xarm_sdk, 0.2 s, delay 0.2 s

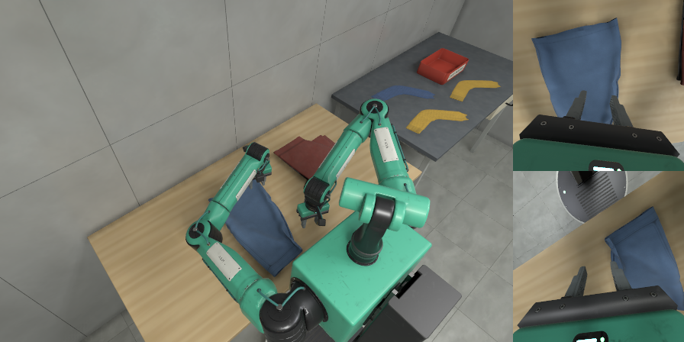R 324 -134 173, 0 1 -100, 34 94 0, 46. L 608 -97 171, 8 -3 -100, -34 -94 0, 46. Base. Camera -88 454 1287, 51 -41 -76, -63 -78 -1
right.set_servo_cartesian([324.5, -134.3, 172.6, 179.7, -0.3, 159.9])
right.set_gripper_position(353)
left.set_servo_cartesian([608.1, -96.9, 171.5, 179.9, -5.0, -20.1])
left.set_gripper_position(353)
base.move(0.0, 0.0, 0.0)

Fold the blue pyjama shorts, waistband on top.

right.set_servo_cartesian([325.0, -133.0, 172.0, 179.7, -0.3, 158.9])
left.set_servo_cartesian([603.6, -88.3, 171.2, 179.6, -5.3, -21.0])
base.move(0.1, -0.1, 0.0)
